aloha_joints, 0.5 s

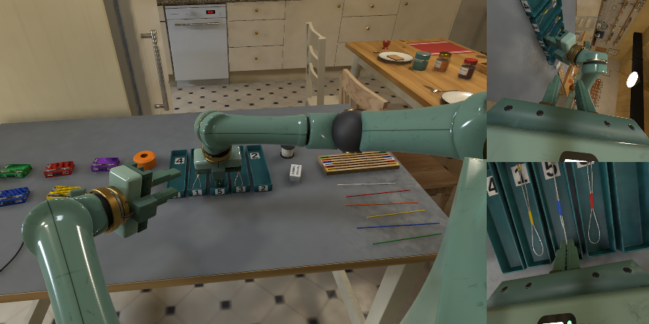R joints 66 28 -60 71 76 -110 119, 618 -278 26, 21 -25 -95, -77 -64 0, 1. L joints 52 0 -24 73 108 -89 53, 563 -74 183, 1 -96 -30, -6 -30 95, 30. Torso joints 309. Camera 191 228 556, 46 -67 -58, -83 -56 -2
[0.903, 0.005, -0.413, 1.269, 1.879, -1.560, 0.917, 0.27, 1.152, 0.493, -1.045, 1.231, 1.324, -1.915, 2.082, 0.01, 0.309]

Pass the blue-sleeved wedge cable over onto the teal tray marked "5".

[0.903, 0.004, -0.413, 1.268, 1.879, -1.560, 0.917, 0.27, 1.152, 0.491, -1.045, 1.230, 1.324, -1.915, 2.083, 0.14, 0.309]
